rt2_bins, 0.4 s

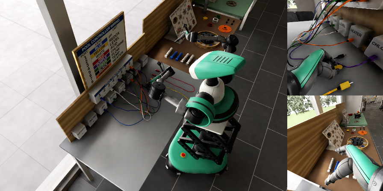R 495 -399 263, 70 1 -71, 1 -100 0, 96, tips 15 -12 123, 21 106 124, 4 106 125, -13 107 122, -28 104 102. L 559 -27 15, 59 -8 -80, -13 -99 0, 1, tips 15 -34 125, 16 -58 126, 7 -44 71, -10 -40 62, -21 -39 56. Base. Camera -14 975 1353, 32 -52 -79, -85 -53 0

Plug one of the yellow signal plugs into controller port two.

0 128 128 128 128 128 128 0 128 128 128 128 128 128 128 128 128 128 128 128 128 128 128 123 129 128 128 128 128 255 128 128 128 128 128 128 128 128 126 128 128 126 128 128 127 128 128 128
